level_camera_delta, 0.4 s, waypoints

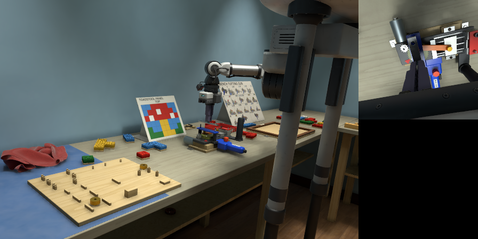R 151 258 1307, 1 100 0, 68 0 73, 3. Base. Camera 397, 1 20 98, 100 -7 0

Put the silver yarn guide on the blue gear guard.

R500514500500500500497 B500500500
